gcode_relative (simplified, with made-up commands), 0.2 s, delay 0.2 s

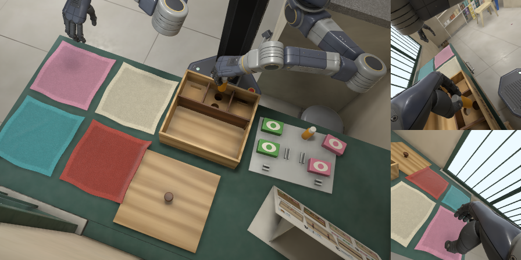R 439 -432 243, 0 0 -100, 100 0 0, 62, tips 15 8 125, 21 85 125, 4 86 125, -12 86 122, -28 89 109. L 365 54 189, 0 0 -100, -8 100 0, 11, tips 15 -32 124, 21 -54 125, 5 -61 126, -13 -52 121, -27 -54 109. Base. Camera 949 132 1130, -35 -9 -93, -40 91 7

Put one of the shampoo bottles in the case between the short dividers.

T1 G91 G1 X0.0 Y0.0 Z0.0 A0.0 B0.0 C0.0 S62.7
T2 G91 G1 X-0.7 Y-0.4 Z-19.6 A-0.1 B-0.3 C0.0 S0.0
